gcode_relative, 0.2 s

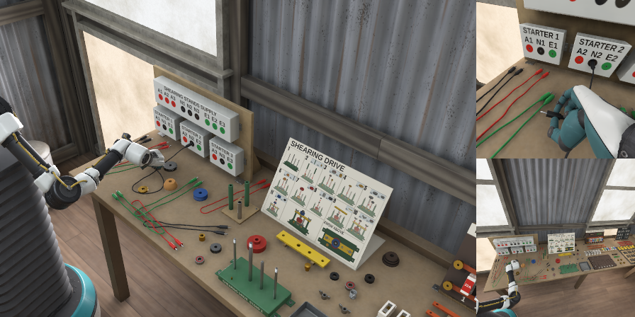R 472 -386 27, 11 47 -88, 97 -24 0, 1, tips 18 34 106, 20 57 107, 7 45 63, -10 41 56, -22 41 51. Base. Camera -724 -1572 1271, 68 43 -59, 53 -85 0

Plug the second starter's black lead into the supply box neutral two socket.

G91 G1 X-9.8 Y1.4 Z14.6 A1.1 B-0.5 C-7.1 S0.0
M100 (thumb) 0.0 -1.0 1.1
M100 (index) -0.2 0.1 0.5
M100 (ring) 0.9 1.2 -0.4
